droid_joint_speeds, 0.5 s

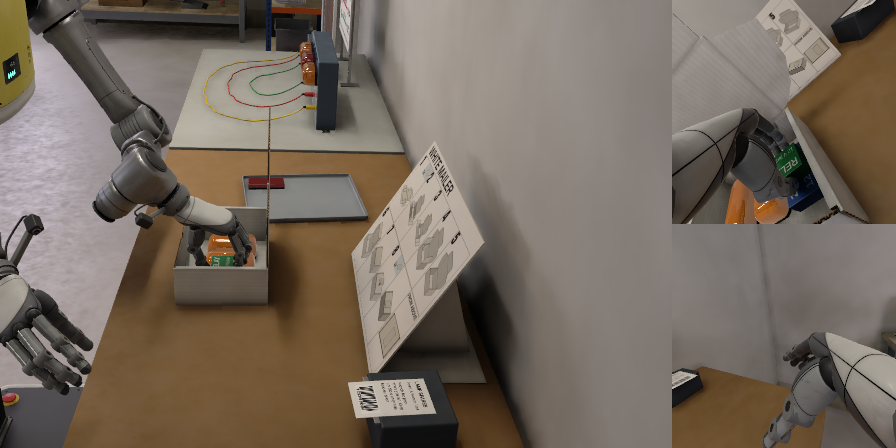R joints -45 49 -9 128 -45 -62 149, 333 -537 156, 74 -12 -67, 12 -95 30, 104, tips 9 -10 133, 25 112 135, 7 113 135, -11 113 131. L joints 37 1 -78 93 -10 -99 84, 493 -136 56, 14 10 -99, -99 1 -14, 38, tips 14 -22 134, 25 -77 136, 7 -77 135, -11 -78 131. Torso joints 817. Base. Camera 576 -1359 779, 9 89 -46, 100 -8 5

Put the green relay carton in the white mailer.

[0.00, 0.00, 0.00, 0.00, 0.00, 0.00, 0.00, 0.00, 0.000, 0.000, 0.000, 0.000, 0.000, 0.000, 0.000, 0.000, 0.000, 0.000, 0.000, 0.000, 0.00, -0.01, 0.01, -0.02, 0.00, -0.01, 0.00, 0.57, -0.001, 0.018, 0.000, 0.000, -0.013, 0.000, 0.000, -0.011, 0.001, 0.000, -0.011, 0.000, 0.000, 0.000, 0.000, 0.000]
